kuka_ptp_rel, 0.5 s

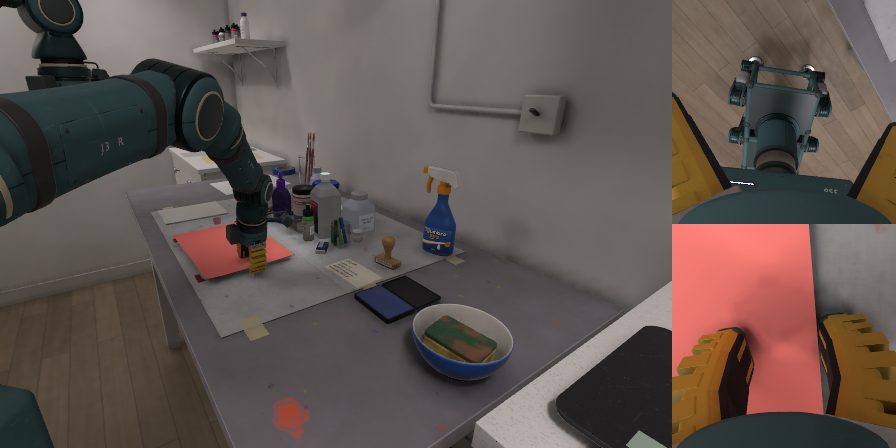R joints 0 75 -7 56 -4 40 42, 734 -132 21, 17 18 -97, -65 -72 -25, 42. L joints -29 28 -10 100 -16 60 30, 516 49 327, 0 0 -100, 0 -100 0, 87. Torso joints 107. Camera -15 -501 427, 91 19 -36, 21 -98 0

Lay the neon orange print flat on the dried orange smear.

R: PTP_REL {A1 5.82, A2 -4.91, A3 8.79, A4 8.15, A5 3.13, A6 -10.74, A7 -7.78}
R: GRIP(40.6)
L: PTP_REL {A1 0.07, A2 0.06, A3 0.00, A4 -0.07, A5 0.03, A6 0.01, A7 -0.08}
